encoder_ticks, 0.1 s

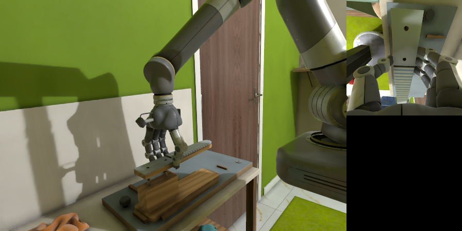R joints -42 19 0 113 -15 56 23, 423 320 173, 1 0 -100, 100 6 1, 52, tips 0 -38 175, 30 37 178, 0 37 178, -30 37 178. Torso joints 717. Camera -69 685 426, 76 -62 -18, -64 -77 -6
1571,2264,2043,3330,1874,2689,2312,52,0,-38,175,30,37,178,0,37,178,-30,37,178,717

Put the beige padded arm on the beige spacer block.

1571,2264,2043,3330,1877,2686,2312,38,0,-15,169,30,24,175,0,23,175,-30,23,175,717
